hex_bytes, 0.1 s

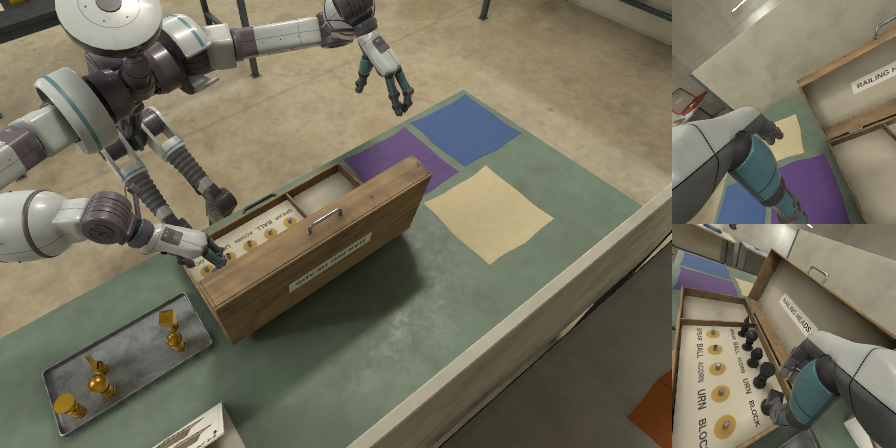R -355 900 581, 7 99 8, 99 -5 -14, 50, tips 21 23 153, 29 93 155, 6 93 154. L 90 748 998, 0 100 0, -74 0 67, 119, tips 22 14 152, 30 -130 154, 6 -130 154. Base. Camera 1056, -3 79 61, 100 4 0

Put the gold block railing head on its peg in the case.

7517247EB8147D7749955800800800800800800800800800800800800800800800000800800800800800800800800800800800800
